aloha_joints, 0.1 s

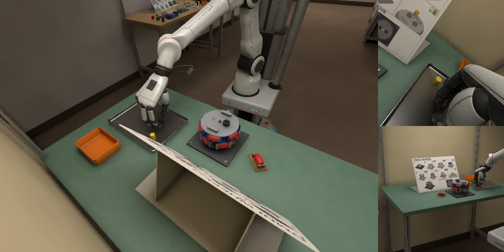R joints 23 12 100 7 39 -37, 662 -194 27, 0 0 -100, 99 -12 0, 14, tips 20 49 176, 33 83 177, 9 85 178, -15 61 79, -31 60 72. Torso joints 299. Camera 1068 231 555, -59 -40 -71, -52 85 -5
[0.402, 0.212, 1.745, 0.129, 0.676, -0.652, 0.10, 0.020, 0.049, 0.176, 0.033, 0.083, 0.177, 0.009, 0.085, 0.178, -0.015, 0.061, 0.079, -0.031, 0.060, 0.072, 0.299]

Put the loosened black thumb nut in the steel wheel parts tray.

[0.399, 0.212, 1.751, 0.131, 0.663, -0.650, 0.00, 0.020, 0.058, 0.174, 0.033, 0.081, 0.176, 0.008, 0.077, 0.174, -0.015, 0.061, 0.079, -0.030, 0.059, 0.072, 0.299]
